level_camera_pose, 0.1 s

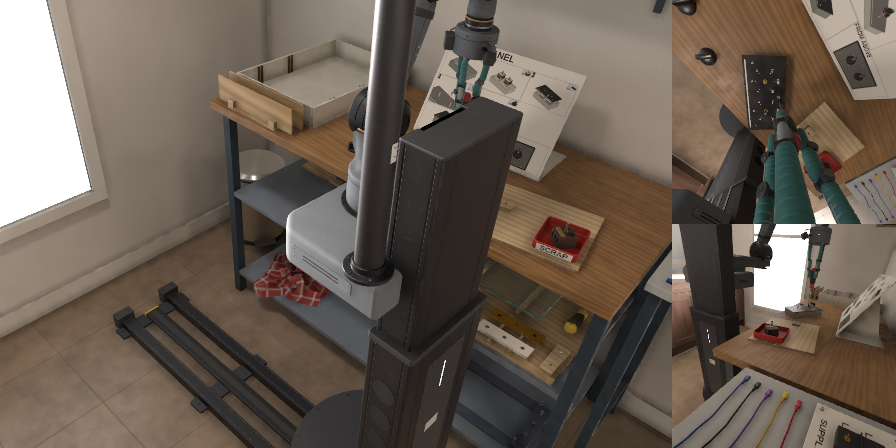R 346 655 1379, 0 100 0, 58 0 81, 31. Base. Camera 1745, 3 60 80, 100 -5 0
R587664595500600500558500581031 B500500500

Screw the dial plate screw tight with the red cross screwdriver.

R587664595500600500535500594000
